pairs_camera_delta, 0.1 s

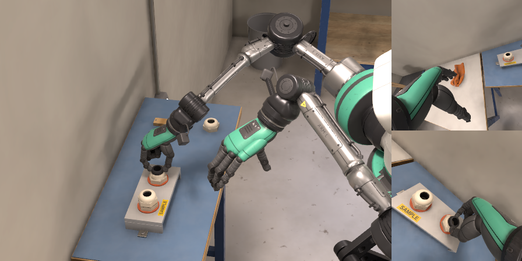R -104 101 1774, 3 79 61, -100 -3 9, 15, tips 15 27 124, 15 68 125, 7 45 62, -10 43 55, -22 42 51. L 92 86 1354, 3 79 61, 96 -20 21, 96, tips 15 12 123, 21 -106 124, 4 -106 125, -13 -107 122, -28 -104 102. Camera 1243, -3 -79 -61

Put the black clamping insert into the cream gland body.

R: position x=+0 y=+0 z=+0 grip=+2 thumb thumb_x=+0 thumb_y=-2 thumb_z=+0 index index_x=+0 index_y=+2 index_z=+0 middle middle_x=+0 middle_y=+0 middle_z=+0 ring ring_x=+0 ring_y=-1 ring_z=+0 little little_x=+1 little_y=+0 little_z=+0 | L: position x=+0 y=+0 z=+0
